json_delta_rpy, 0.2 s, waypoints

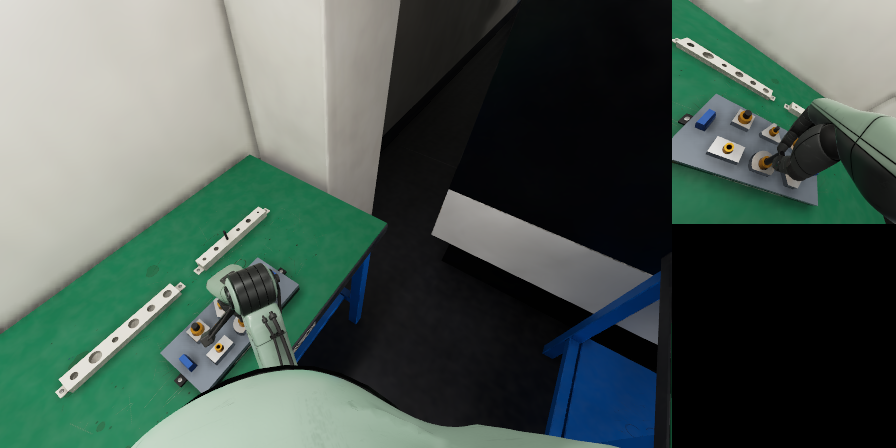R 480 57 122, -3 -1 -100, 93 36 -3, 0, tips 19 42 149, 22 68 150, 8 53 81, -13 49 72. Base. Camera 100 -31 819, 58 -26 -77, -41 -91 0

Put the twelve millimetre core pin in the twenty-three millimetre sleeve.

{"arm": {"position": {"x": 0.1, "y": 0.0, "z": -4.5}, "rotation": {"roll": 0.0, "pitch": -0.2, "yaw": 0.0}, "thumb": {"thumb_x": 1.0, "thumb_y": 6.2, "thumb_z": -2.0}, "index": {"index_x": 0.8, "index_y": -5.7, "index_z": -1.8}, "middle": {"middle_x": 0.0, "middle_y": 0.0, "middle_z": -0.2}, "ring": {"ring_x": 0.0, "ring_y": 0.0, "ring_z": -0.1}}, "base": {"forward": 0.3, "left": 0.0, "turn_left": 0.0}}
